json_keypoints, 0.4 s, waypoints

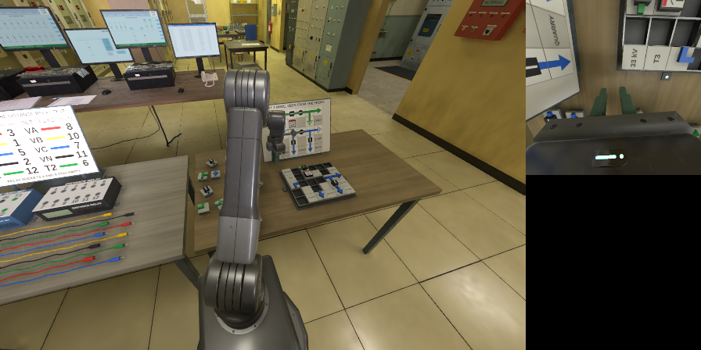R 589 -288 887, 0 -1 -100, -100 -10 0, 23. Base. Head -16 43. Camera -88 -25 1469, 70 -20 -69, -28 -96 0
{"arm": {"points": [589.3, -286.5, 1007.2, 610.6, -285.4, 887.1, 568.0, -289.6, 887.2]}, "base": [0.0, 0.0, 0.000], "head": [-0.283, 0.757]}

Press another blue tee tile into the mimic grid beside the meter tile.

{"arm": {"points": [636.0, -134.4, 1004.5, 656.7, -130.4, 884.4, 614.9, -139.6, 884.5]}, "base": [0.1, 0.0, 0.000]}
